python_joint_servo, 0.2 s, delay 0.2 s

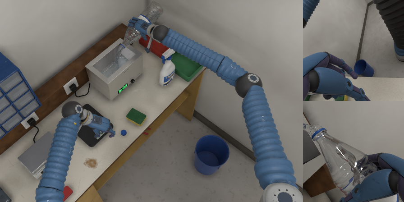R joints 81 51 -76 60 53 -33 11, 1031 -638 1031, 43 -28 -86, 90 14 40, 85, tips 15 -5 145, 22 100 141, 6 91 143, -10 97 138. L joints 89 14 -90 69 -55 85 93, 760 -89 976, 0 0 -100, 76 65 0, 33, tips 15 -7 144, 15 -75 143, 6 -35 79, -9 -32 70. Torso joints 387. Camera 218 196 2272, 33 -38 -86, -75 -66 1
right.servo_j([1.422, 0.898, -1.325, 1.050, 0.929, -0.570, 0.196])
right.gripper.move(0.085)
right.move_thumb(0.015, -0.005, 0.145)
right.move_index(0.022, 0.100, 0.141)
right.move_middle(0.006, 0.091, 0.143)
right.move_ring(-0.010, 0.097, 0.138)
left.servo_j([1.561, 0.245, -1.577, 1.196, -0.953, 1.487, 1.623])
left.gripper.move(0.033)
left.move_thumb(0.015, -0.007, 0.144)
left.move_index(0.015, -0.075, 0.143)
left.move_middle(0.006, -0.035, 0.079)
left.move_ring(-0.009, -0.032, 0.070)
torso.move(0.387)

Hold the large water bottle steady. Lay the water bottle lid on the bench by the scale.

right.servo_j([1.429, 0.898, -1.331, 1.060, 0.900, -0.586, 0.198])
right.gripper.move(0.070)
right.move_thumb(0.015, 0.029, 0.147)
right.move_index(0.022, 0.079, 0.142)
right.move_middle(0.006, 0.077, 0.140)
right.move_ring(-0.010, 0.092, 0.138)
left.gripper.move(0.032)
left.move_thumb(0.014, -0.007, 0.144)
left.move_middle(0.006, -0.035, 0.080)
